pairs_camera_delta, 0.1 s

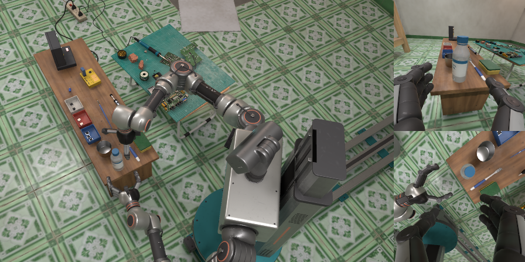R -294 67 1604, -8 52 85, -5 -85 52, 80, tips 0 -50 145, 23 47 147, 0 49 147, -23 47 147. L -339 216 1711, -39 -69 60, 92 -29 27, 104, tips 0 62 145, 23 -60 147, 0 -60 147, -23 -60 147. Base. Camera 1983, 8 -52 -85

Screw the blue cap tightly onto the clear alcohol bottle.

done
